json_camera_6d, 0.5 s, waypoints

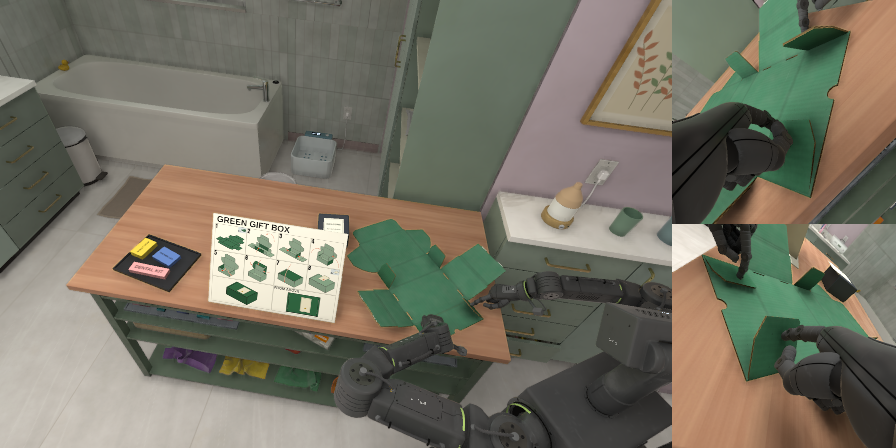R 519 284 1255, -19 73 66, -90 -39 17, 0, tips 27 65 80, 33 101 97, 5 34 54, -8 31 50, -19 32 46. L 304 353 1185, -5 66 75, -29 71 -64, 0, tips 27 -65 79, 20 -81 105, 5 -34 54, -8 -32 49, -18 -31 46. Base. Camera 1074, 8 -71 -70
{"right": {"position": [0.519, 0.284, 1.255], "rotation": [-0.386, 0.563, -0.731, -0.903, -0.392, 0.174], "gripper": 0.000, "thumb": [0.027, 0.065, 0.080], "index": [0.033, 0.101, 0.097], "middle": [0.005, 0.034, 0.054], "ring": [-0.008, 0.031, 0.050], "little": [-0.019, 0.032, 0.046]}, "left": {"position": [0.304, 0.353, 1.185], "rotation": [0.954, 0.253, -0.159, -0.295, 0.710, -0.639], "gripper": 0.000, "thumb": [0.027, -0.065, 0.079], "index": [0.020, -0.081, 0.105], "middle": [0.005, -0.034, 0.054], "ring": [-0.008, -0.032, 0.049], "little": [-0.018, -0.031, 0.046]}, "base": [0.000, 0.000, 0.000]}

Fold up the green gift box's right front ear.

{"right": {"position": [0.502, 0.310, 1.272], "rotation": [-0.395, 0.621, -0.677, -0.914, -0.340, 0.222], "gripper": 0.000, "thumb": [0.028, 0.065, 0.080], "index": [0.025, 0.087, 0.104], "middle": [0.005, 0.033, 0.054], "ring": [-0.008, 0.031, 0.050], "little": [-0.019, 0.031, 0.046]}, "left": {"position": [0.305, 0.366, 1.194], "rotation": [0.951, 0.262, -0.166, -0.302, 0.664, -0.684], "gripper": 0.000, "thumb": [0.027, -0.066, 0.079], "index": [0.030, -0.079, 0.106], "middle": [0.005, -0.033, 0.054], "ring": [-0.008, -0.032, 0.049], "little": [-0.018, -0.031, 0.046]}, "base": [0.000, 0.000, 0.000]}
